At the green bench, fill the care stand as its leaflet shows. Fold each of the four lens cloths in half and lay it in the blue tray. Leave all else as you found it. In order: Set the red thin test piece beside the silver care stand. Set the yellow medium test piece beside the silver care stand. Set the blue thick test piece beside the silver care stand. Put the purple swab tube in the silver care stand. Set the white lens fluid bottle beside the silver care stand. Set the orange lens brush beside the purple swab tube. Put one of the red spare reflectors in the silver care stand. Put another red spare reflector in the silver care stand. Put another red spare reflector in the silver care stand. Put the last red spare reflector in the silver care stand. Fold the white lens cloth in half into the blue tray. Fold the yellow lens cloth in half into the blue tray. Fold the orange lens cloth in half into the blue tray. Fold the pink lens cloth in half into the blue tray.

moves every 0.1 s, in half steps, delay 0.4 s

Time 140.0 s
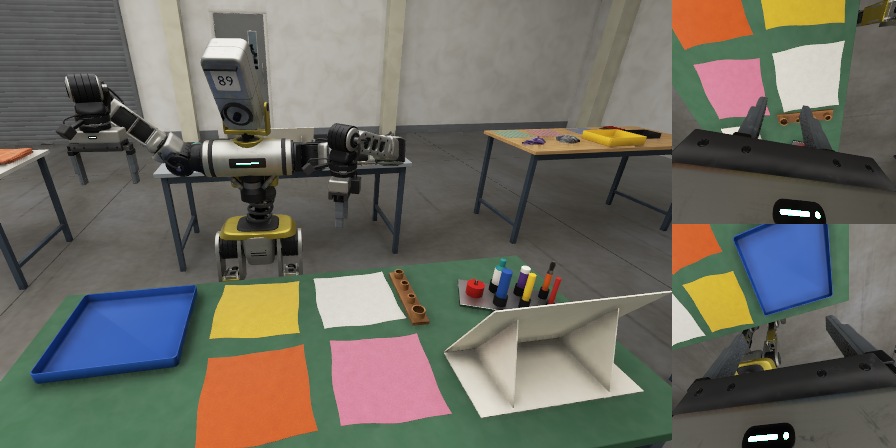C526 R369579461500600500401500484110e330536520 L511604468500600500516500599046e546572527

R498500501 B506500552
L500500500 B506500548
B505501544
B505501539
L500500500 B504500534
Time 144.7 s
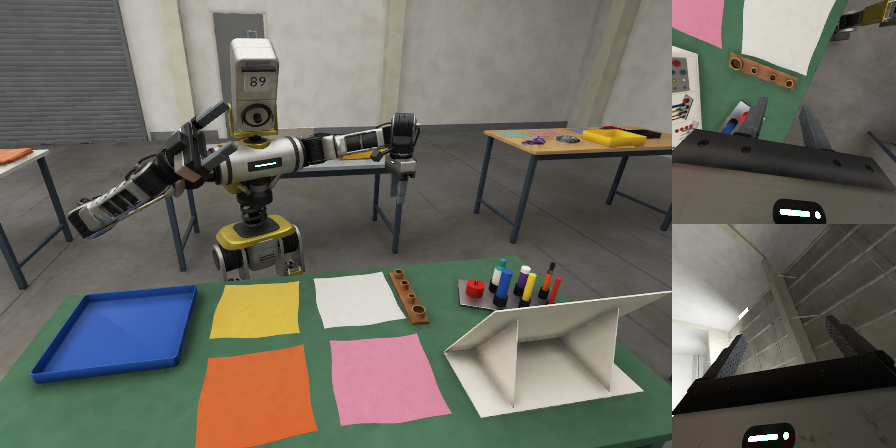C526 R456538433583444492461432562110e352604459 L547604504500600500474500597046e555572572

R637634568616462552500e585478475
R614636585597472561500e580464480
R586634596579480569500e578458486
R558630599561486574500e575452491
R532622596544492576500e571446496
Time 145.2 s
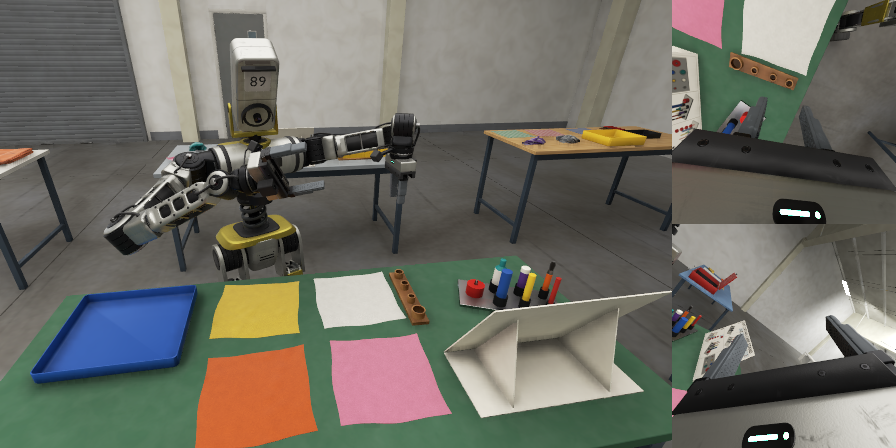C526 R494563441597481487477421443110e374607451 L547605504500600500474500597046e555572572

R508612587530496574500e568440502
R484598574520500574500e561438506 Le500502500
R467586560512502572500e555442511
R457572544505504566500e552440516
R450558532500506560500e545444518
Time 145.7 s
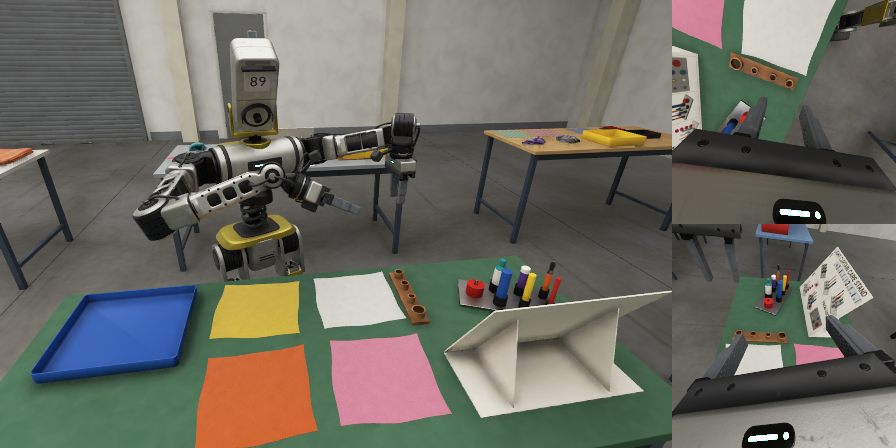C526 R513598468587549509525473407110e396595447 L547605504500600500474500597046e555572572

R446544523496508555500e540454519
R448532515493510550500e536456520
R450524509492510544500e530458520
R455516505492508537500e524464519
R462510502494508531500e521472516
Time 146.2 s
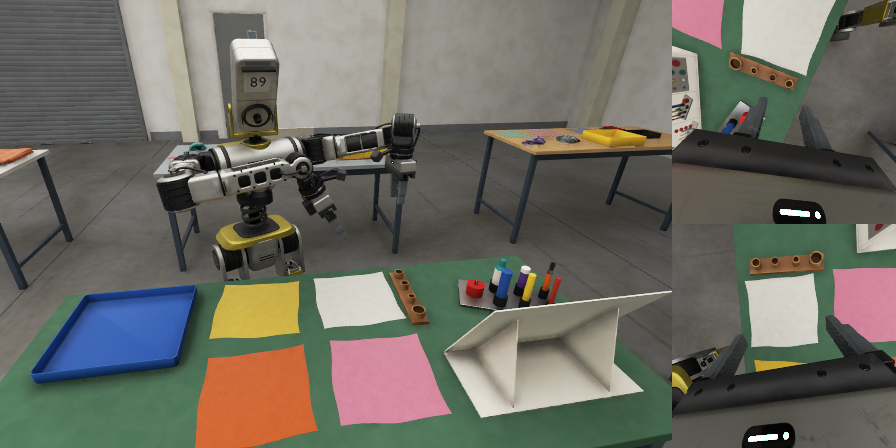C526 R502619481541590511529498404110e411579451 L547605504500600500474500597046e555573572

R471504500494508523500e513480512
R477502500495506517500e510482511
R485500500497502512500e508488508
R494500498
hold
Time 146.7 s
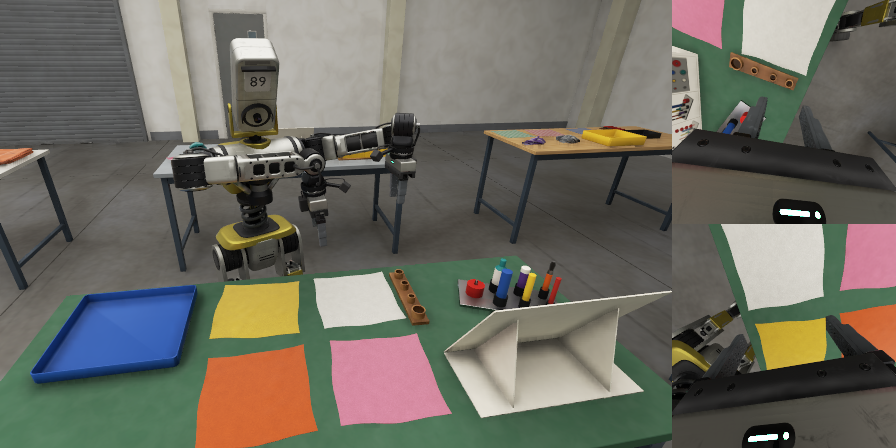C526 R490624483507600502520501402110e418568456 L547604504500600500474500597046e555572572

hold
hold
R504512501500500500495 L499516498
R506526502500502500486 L496536493500502500500
R508542502 L494556490
R510552501500500500490 L493568488500502500500
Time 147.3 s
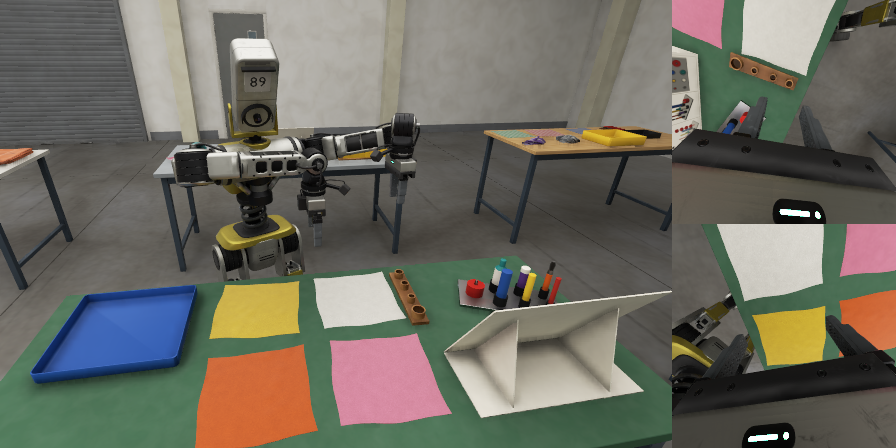C526 R487624483500600500519500402110e420566457 L547605504500600500474500597046e555573572

R512558503 L492576485500504500500
R514560504500500500489 L490580485e503524497
R512562501 L490582485500504500500
R512560501500500500490 L490582485500504500503
R512560501e515526504 L490582483
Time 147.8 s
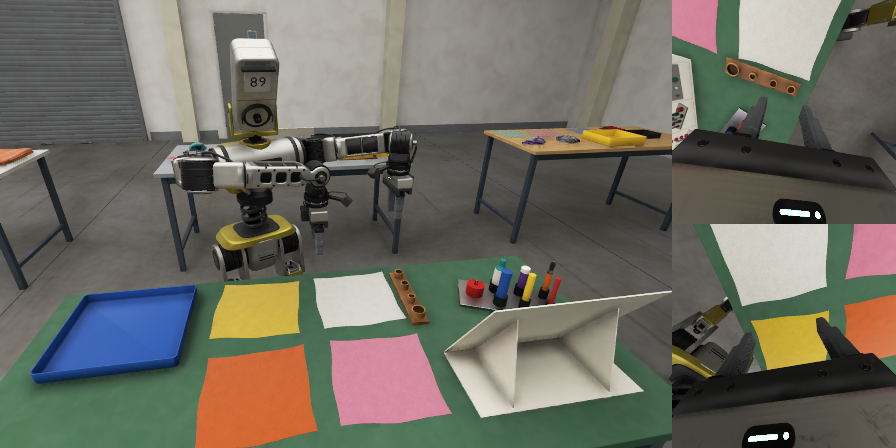C526 R489635483500600500518500402086e422570457 L546618501500600500476500597046e556577571

R512560503500500500488 L490580483498502499500
R512560503 L490582485498504499500
R512562501499502498497 L491582487500504500500
R510562501 L491582487500504500500
R506562502500500500500 L493582488e495526482
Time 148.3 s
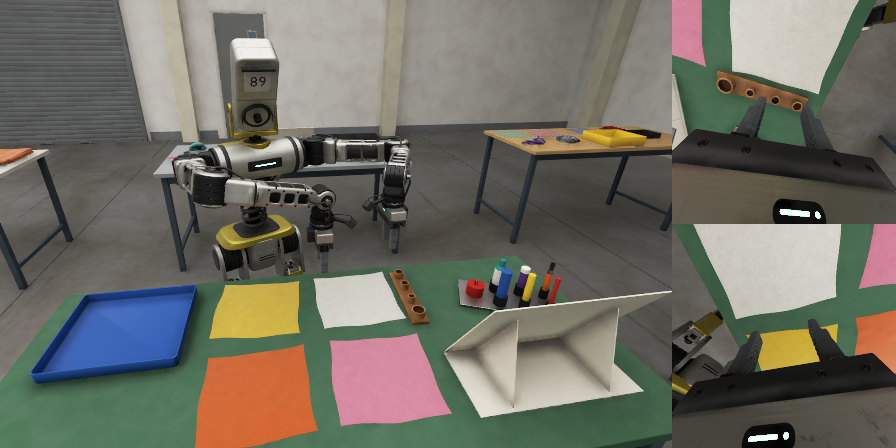C526 R492652484499600500518500402053e427579458 L543641497500600500479500598049e556585568

R504560501e512530508 L494582490498502499500e496510491
R502560501 L496578493e492534483
R500556500 L497572495e491544487
R500550500 L500566500e492534490
R500536500 L500550500500500500500
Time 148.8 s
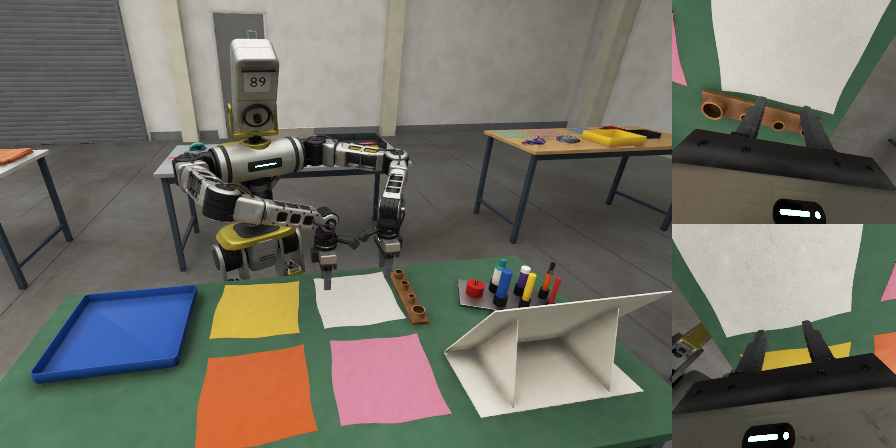C526 R495671485499600500517500402050e432591460 L540667493500600500482500598049e555595562

R500524500 L500536500
R500514500 L500518500
hold
hold
hold
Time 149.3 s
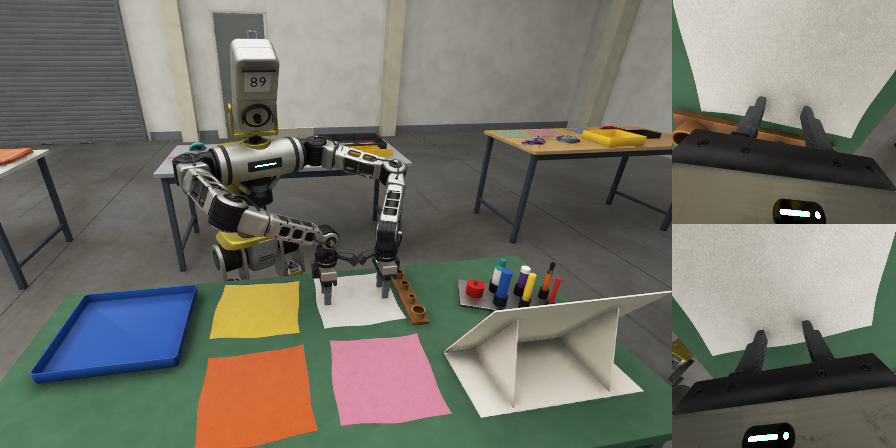C526 R495682485500600500517500402050e434597462 L540682492500600500482500598049e553602559

L500500500
R499504502 L499504502
R499506502 L499508502
hold
R500502500
L500502500
R500504500 L500504500
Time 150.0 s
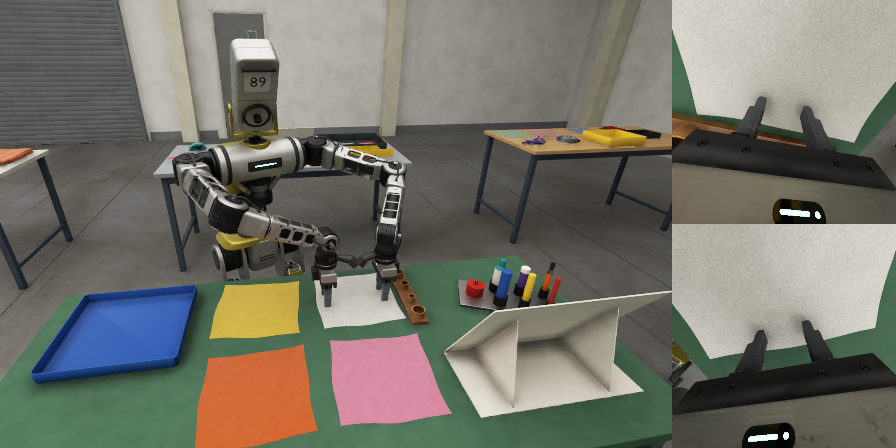C526 R495684485500600500517500402050e434598462 L540684493500600500482500598049e553604559

hold
R500504500500500500495 L500504500500500500496
hold
L500506500
hold
R500504500500500500496 L500504500500500500495
hold
R501504498500500500495 L500504500500500500496
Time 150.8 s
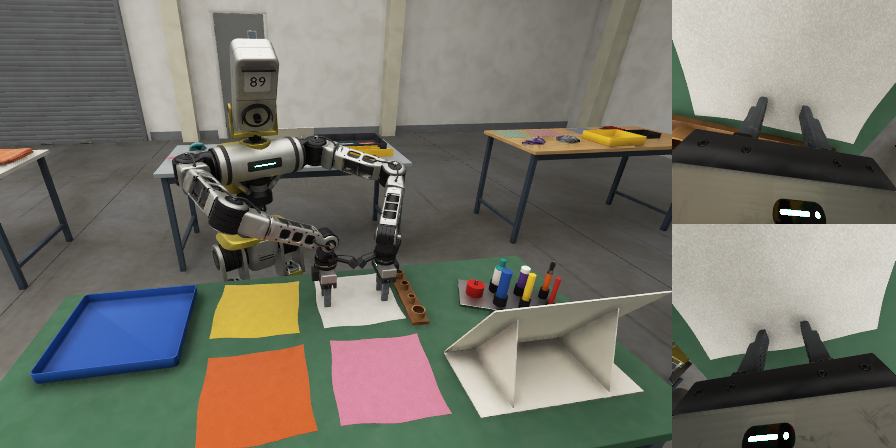C526 R495684485500600500517500402045e434599462 L540684493500600500482500598046e552604559

hold
R500502500500500500495 L500506500500500500495
hold
R501504498500500500496 L500504500500500500495
hold
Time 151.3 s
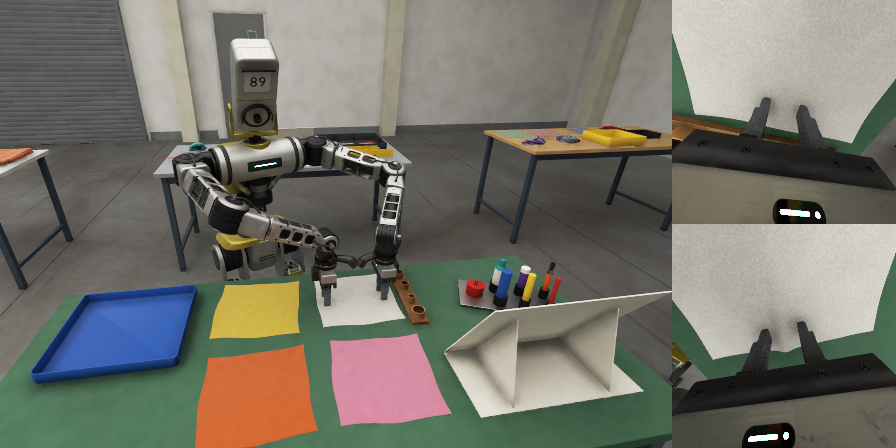C526 R495684485500600500518500402037e434599462 L540684493500600500482500598038e552604559

R501504498500500500495 L500504500500500500495
hold
R500504500500500500495 L500506500500500500496
hold
R500504500500500500496 L500504500499500502495
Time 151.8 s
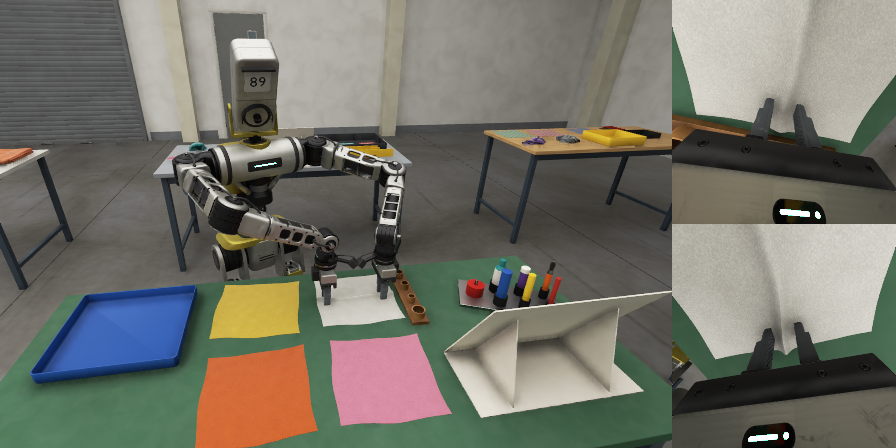C526 R495684485500600500518500402029e434599462 L540684493500600500482500598029e552604559

hold
R500504500500500500495 L502506501500500500495
hold
R501504498500500500497 L500506500500500500497
hold
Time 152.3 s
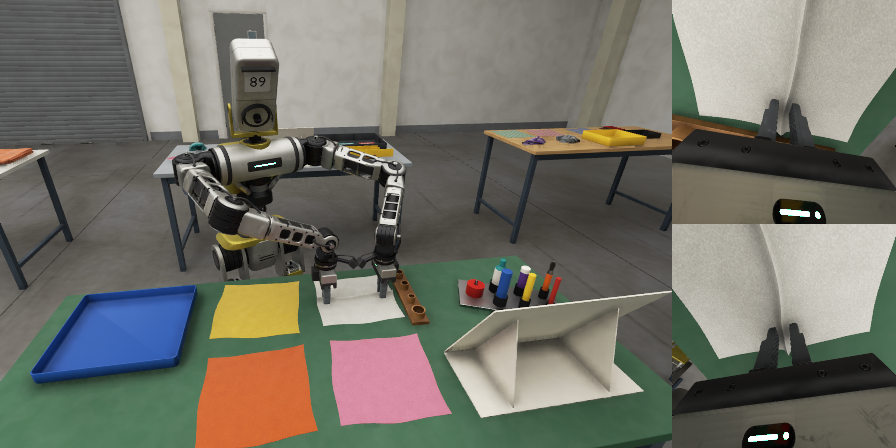C526 R495684485500600500517500402017e434599462 L540684493500600500482500598017e552604559

R501504498500500500497 L500504500500500500497
hold
R500504500500500500495 L502506501500500500495
hold
hold
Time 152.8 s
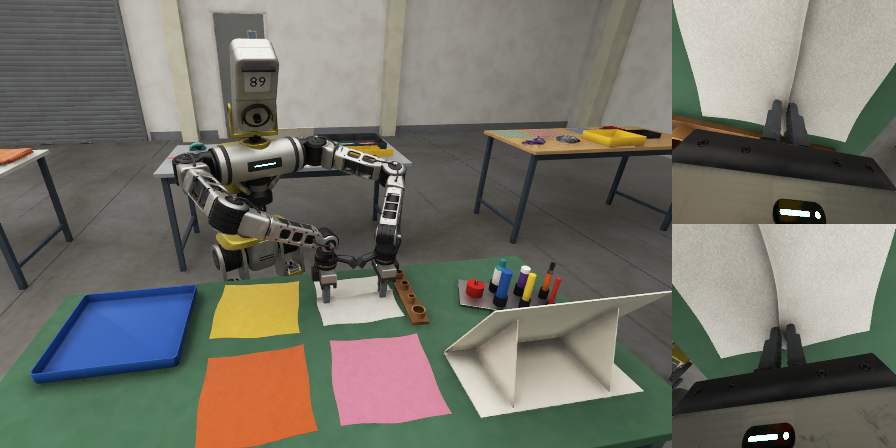C526 R495684485500600500517500402003e434599462 L540684493500600500482500598003e552604559

hold
hold
R500506500
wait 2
R500498500 L502496501
R500488500 L502488501
R500474500 L500476500
R498466499 L500466500
R498462499 L500460500
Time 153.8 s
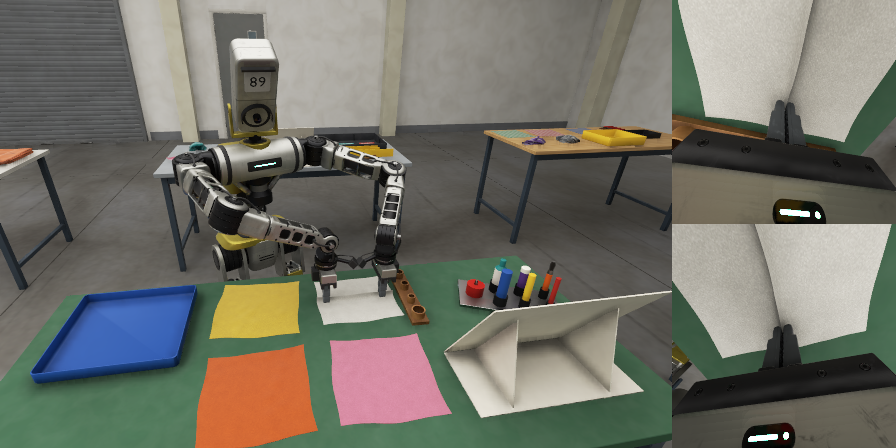C526 R495684485500600500518500402002e434599462 L540684493500600500482500598002e553604560

R501460498 L500462500
R500462500 L500462500
R500462500 L500460500
R500462500e499472498 L500460500
R500460500 L500462500
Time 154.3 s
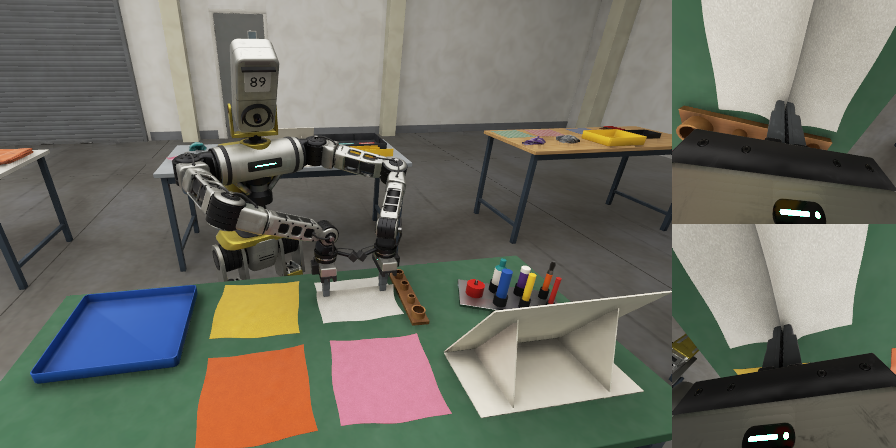C526 R495676485500600500517500402002e432594460 L540676493500600500482500598002e554600561

R500460500 L500462500
R500460500 L500460500
R500462500 L500460500
R500462500 L500460500
R500462500 L500462500
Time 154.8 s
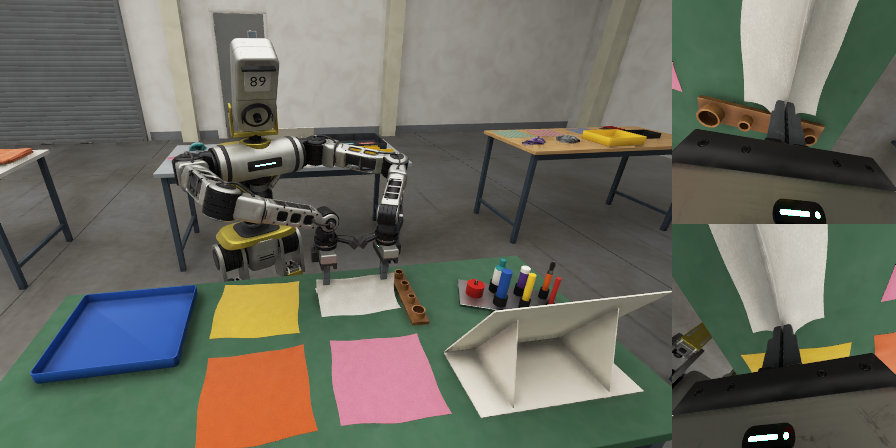C526 R495665485500600500517500402002e431587459 L540665493500600500482500598002e555596562

R500460500 L500462500e502476501
R500460500e498476501 L502462501
R500462500e496474501 L500460500
R500466500 L500464500
R500470500 L500470500
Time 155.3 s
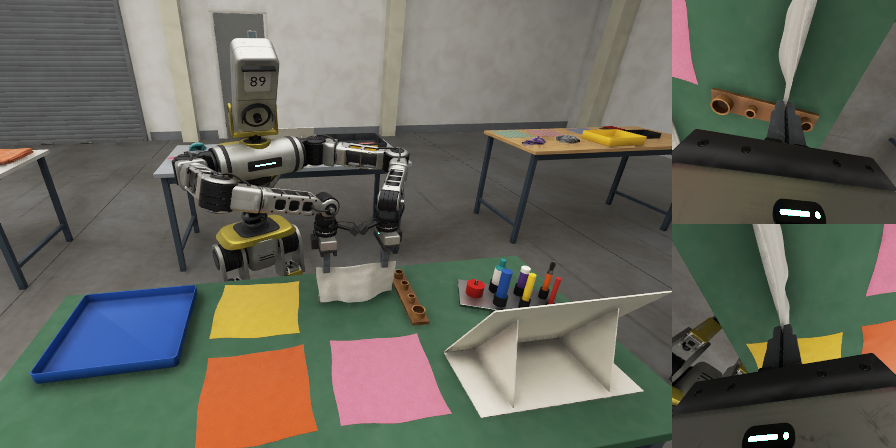C526 R495655485500600500517500402002e430583459 L540655493500600499482501598002e555592563

R500476500 L500476500
R500484500 L500484500
R500492500 L500492500
hold
hold
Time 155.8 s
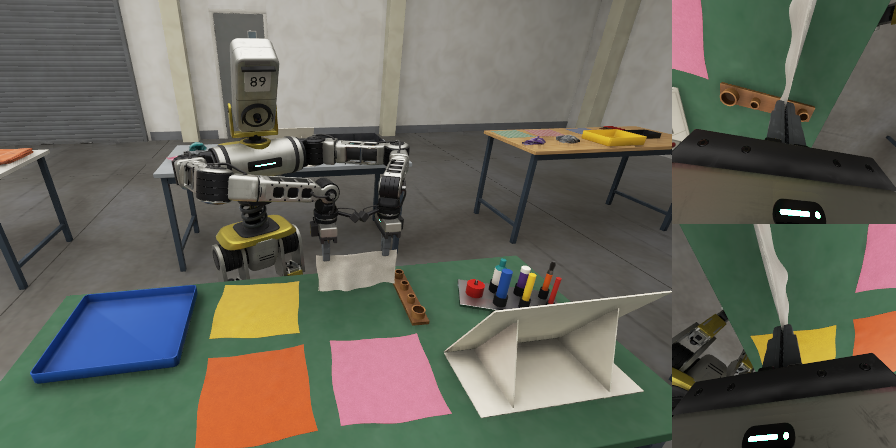C526 R495644485500600500518500402002e429577459 L540644493500600499482500598002e555586564

hold
hold
hold
R500500500
hold
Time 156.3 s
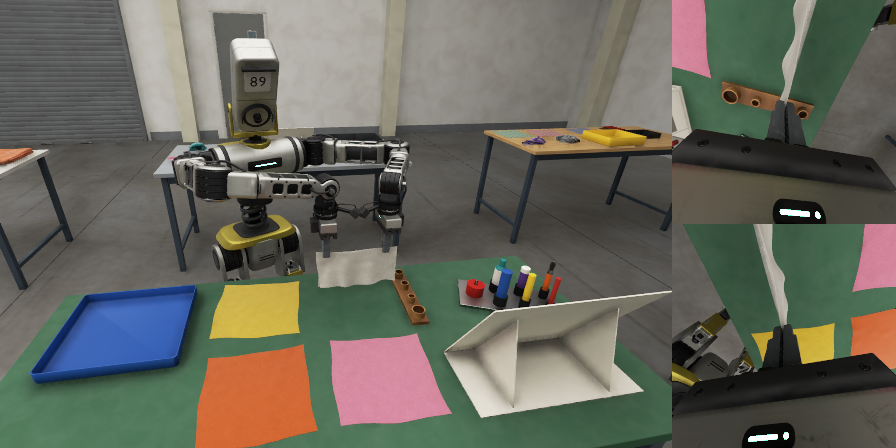C526 R495643485500600500517500402002e429576459 L540643493500600500482500598002e555586564

B500500497
B500500489
B500500479
R499500498 L499500498 B500500469
B500500459
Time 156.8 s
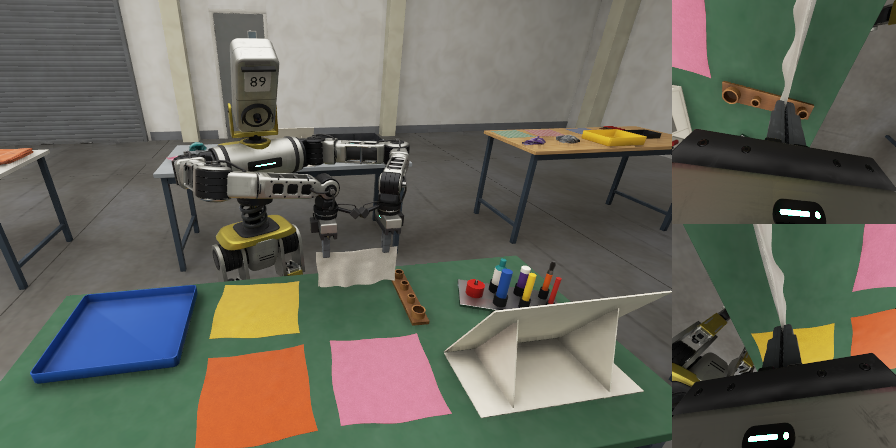C526 R495643485500600500517500402002e428576459 L540643493500600500482500598002e555586563

R498500499 B500500451
B500500443
B500500436
R498500499 L499500498 B500500431
L499500498500502500500 B500500427
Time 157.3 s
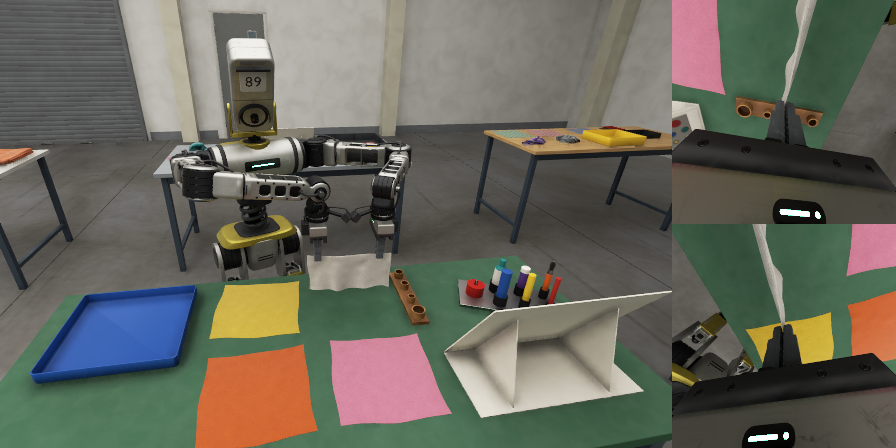C526 R487643479500600500508500400002e419576460 L533643483500600500492500600002e555586551

B500500424
R500500500499502502500 B500500422
B500500422
R500500500500500500500 B500500424
B500500427
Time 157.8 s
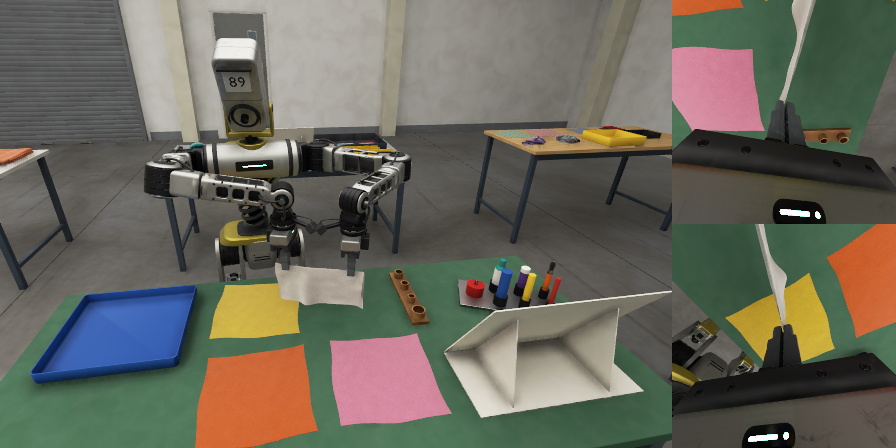C526 R461643466500600500480500402002e387576468 L506643457500600500521500598002e545586513

B500500432
B500500437
B500500443
L502498501 B500500451
B500500460
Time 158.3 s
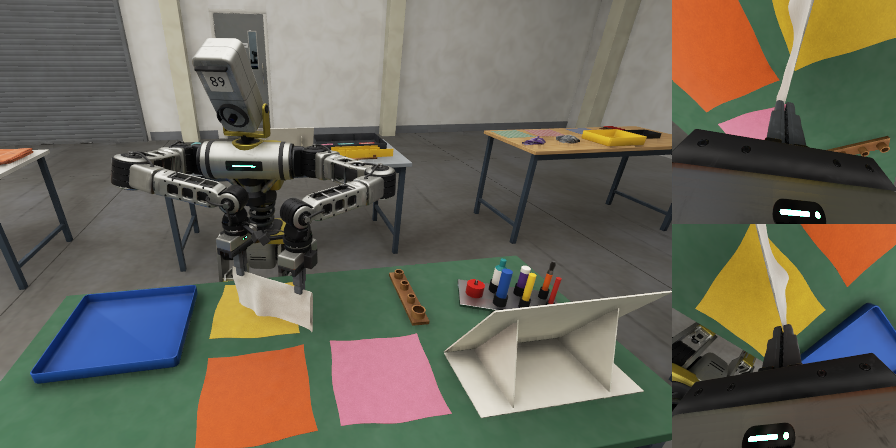C526 R435643461500600500454500411002e367576480 L476643440500600500546500589002e530586487

R502500501 L502500501 B500500470
B500500480
B500500490
R502500501 L504500499500498500500
hold
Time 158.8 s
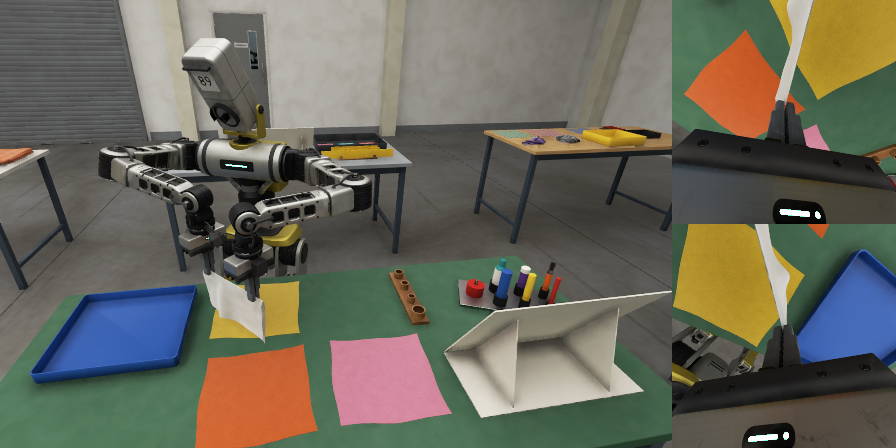C526 R414643462500600500437500422002e351576495 L449642433500600500563500578002e513586468

L502500501
hold
hold
hold
R500500500
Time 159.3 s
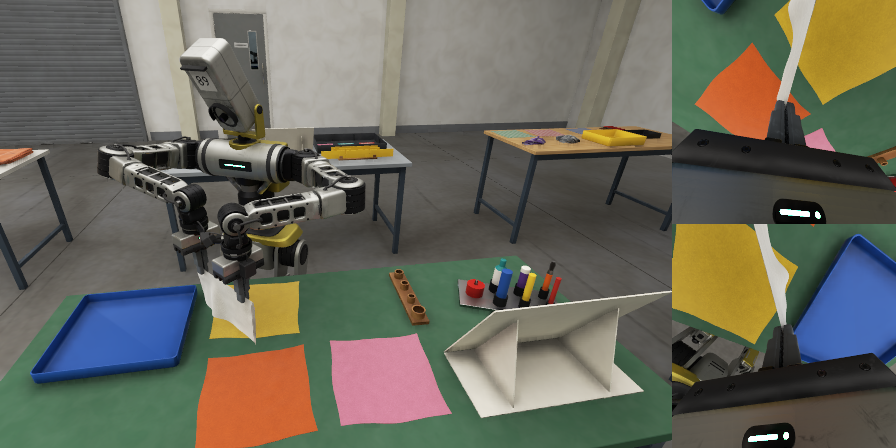C526 R411643463500600500434500425002e349576498 L445643433500600500565500576002e510586465

hold
hold
hold
hold
hold
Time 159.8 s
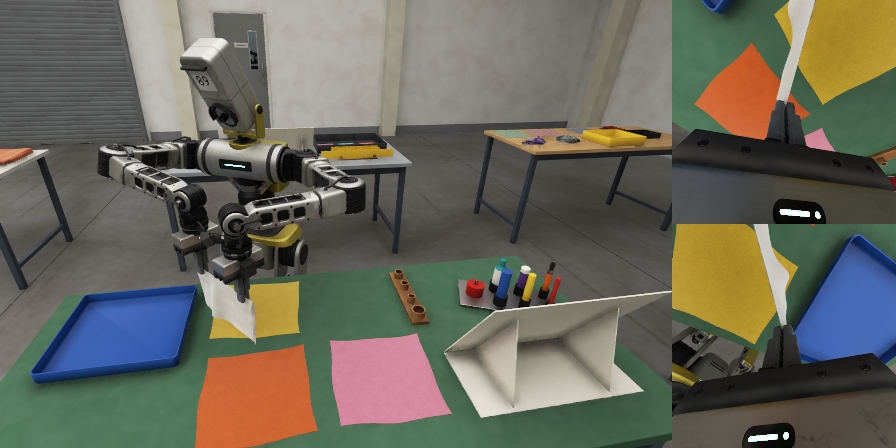C526 R411643463500600500434500425002e349576498 L445643433500600500565500576002e510586465

hold
hold
hold
hold
hold
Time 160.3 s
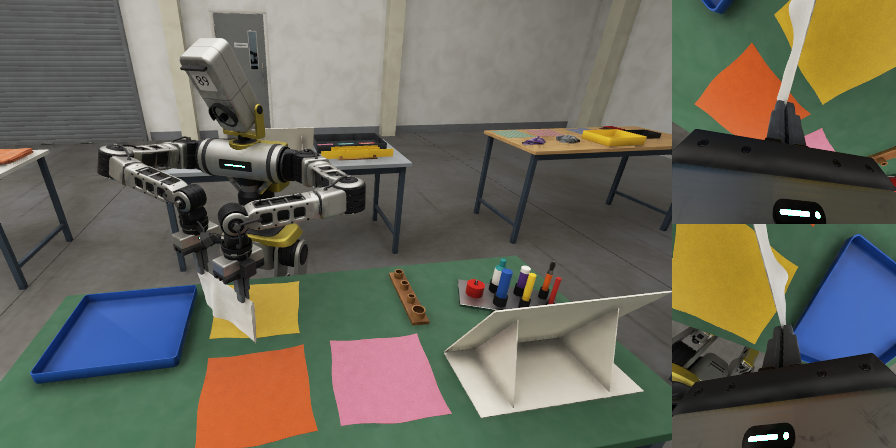C526 R411643463500600500434500425002e349576498 L445643433500600500565500576002e510586465

hold
R495488497500498500500 L496488499500498500500
R486476492498494501500 L492478500498496501500
R473470486497490503500 L484470498495490503500
R462470479495488503500 L474470495495486503500
R450480470495484505500 L467480493495484505500
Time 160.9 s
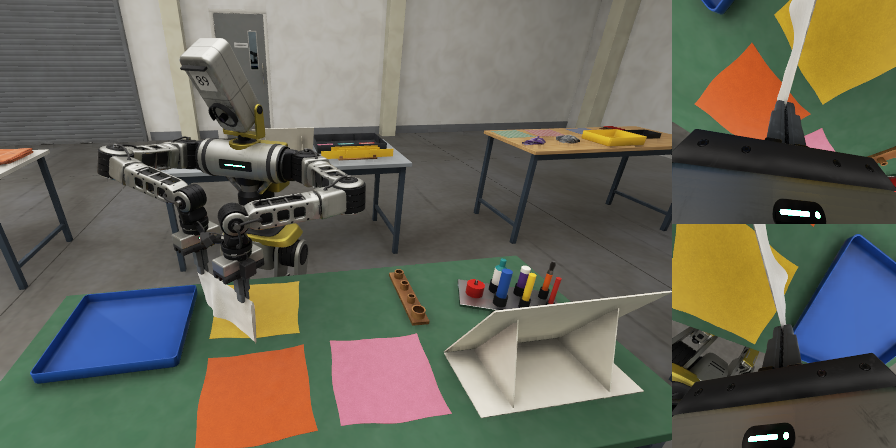C526 R410642463500600500435500424002e349576498 L445642433500600500565500576002e509586465

R443492466494482507500 L461492492493484504500
R441498465492482506500 L459498489493482504500
R441500465491482504500 L458500489493482504500
R443500464493480504500e473496516 L457500490493482504500
R443500464493480504500 L457500490493480504500
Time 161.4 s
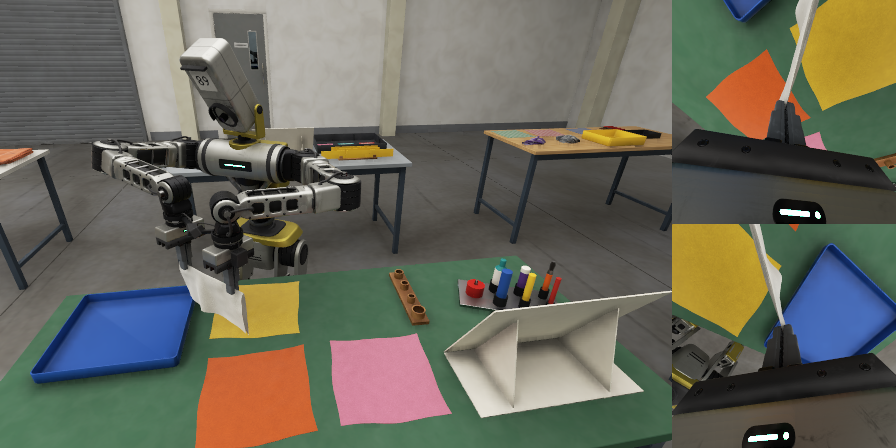C526 R400636457497600496444495417002e344573500 L438636432497600495556506583002e506584464

R443500464491482504500 L457500490491480504500
R444502462491482504500 L455500492491482504500
R444500462493480504500 L455500492491482504500
R444500462491480504500 L455500492491480504500e460494493
R446500463491482502500 L455500492491480502500e456492494
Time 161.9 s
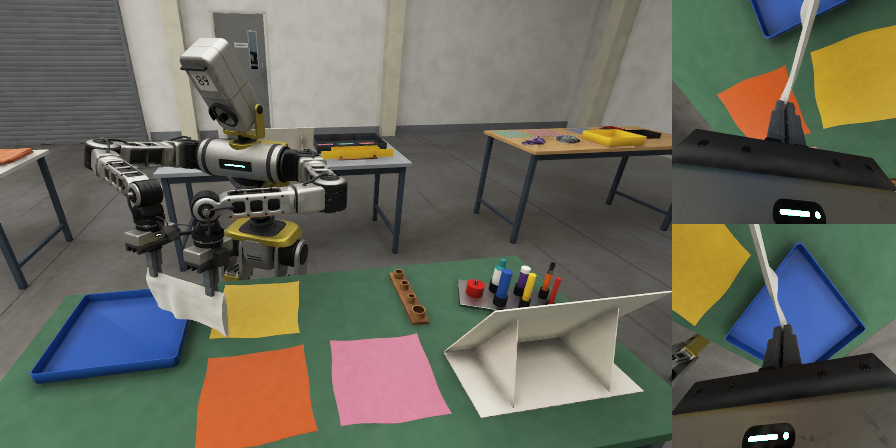C526 R383636446495599486462485409002e335574505 L425636428495599487538514591002e496584461

R444500462491482502500 L452500493491482502500e454492496
R446500461491480502500 L453500491491482502500
R446500461491480502500 L451500491491480502500
R446498461489480501500 L450500493491480502500
R446500461489480501500 L450500493491480502500
